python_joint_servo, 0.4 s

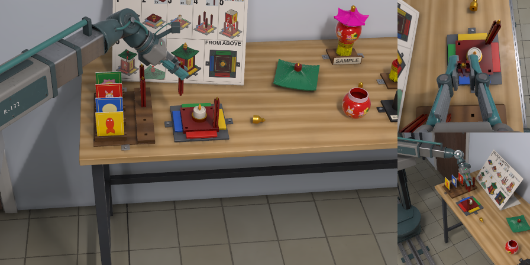R joints -48 89 73 73 -37 -61 -122, 619 447 174, 70 0 -71, 0 -100 0, 13. Torso joints 662. Base. Camera 458 -1062 1284, 11 74 -66, 99 -11 3
arm.servo_j([-0.830, 1.545, 0.073, 0.073, -0.639, -1.060, -2.129])
arm.gripper.move(0.013)
torso.move(0.662)
base.move(0.000, 0.000, 0.000)

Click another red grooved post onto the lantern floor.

arm.servo_j([-0.745, 1.495, 0.111, 0.111, -0.624, -0.966, -2.173])
arm.gripper.move(0.000)
